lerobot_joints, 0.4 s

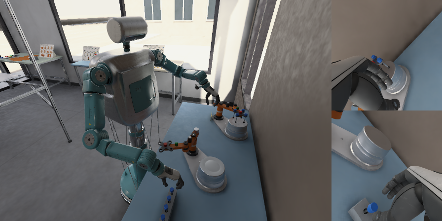R joints 20 31 -21 82 47 -55 -20, 499 -271 119, 0 0 -100, 87 50 0, 40, tips 15 20 124, 21 74 125, 4 74 125. L joints 11 56 -15 116 34 -72 41, 446 372 253, 0 0 -100, -99 -17 0, 31, tips 15 -24 124, 22 -70 126, 4 -70 125. Torso joints 459. Base. Camera 761 -677 852, -49 70 -53, 83 56 -3
{"right_j1.pos": 20.5, "right_j2.pos": 30.8, "right_j3.pos": -21.4, "right_j4.pos": 81.9, "right_j5.pos": 46.6, "right_j6.pos": -54.7, "right_j7.pos": -20.2, "right_grip.pos": 41, "right_thumb_x.pos": 14.9, "right_thumb_y.pos": 19.6, "right_thumb_z.pos": 124.4, "right_index_x.pos": 20.9, "right_index_y.pos": 74.3, "right_index_z.pos": 125.1, "right_middle_x.pos": 3.9, "right_middle_y.pos": 74.3, "right_middle_z.pos": 125.4, "left_j1.pos": 11.0, "left_j2.pos": 55.5, "left_j3.pos": -14.7, "left_j4.pos": 115.7, "left_j5.pos": 33.8, "left_j6.pos": -72.3, "left_j7.pos": 40.9, "left_grip.pos": 32, "left_thumb_x.pos": 14.8, "left_thumb_y.pos": -23.8, "left_thumb_z.pos": 123.9, "left_index_x.pos": 21.5, "left_index_y.pos": -69.7, "left_index_z.pos": 125.7, "left_middle_x.pos": 4.1, "left_middle_y.pos": -70.1, "left_middle_z.pos": 125.2, "t1.pos": 459.5, "forward.pos": 0.0, "left.pos": 0.0, "turn_left.pos": 0.0}

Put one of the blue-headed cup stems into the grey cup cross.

{"right_j1.pos": 20.5, "right_j2.pos": 30.8, "right_j3.pos": -21.4, "right_j4.pos": 81.9, "right_j5.pos": 46.5, "right_j6.pos": -54.8, "right_j7.pos": -20.2, "right_grip.pos": 42, "right_thumb_x.pos": 15.0, "right_thumb_y.pos": 19.3, "right_thumb_z.pos": 124.4, "right_index_x.pos": 20.8, "right_index_y.pos": 73.8, "right_index_z.pos": 125.2, "right_middle_x.pos": 3.7, "right_middle_y.pos": 73.9, "right_middle_z.pos": 125.6, "left_j1.pos": 10.8, "left_j2.pos": 56.2, "left_j3.pos": -13.3, "left_j4.pos": 113.6, "left_j5.pos": 34.3, "left_j6.pos": -71.8, "left_j7.pos": 41.2, "left_grip.pos": 33, "left_thumb_x.pos": 15.0, "left_thumb_y.pos": -23.5, "left_thumb_z.pos": 123.9, "left_index_x.pos": 21.5, "left_index_y.pos": -69.6, "left_index_z.pos": 125.8, "left_middle_x.pos": 4.1, "left_middle_y.pos": -70.2, "left_middle_z.pos": 125.2, "t1.pos": 459.5, "forward.pos": -0.2, "left.pos": 0.0, "turn_left.pos": 0.0}
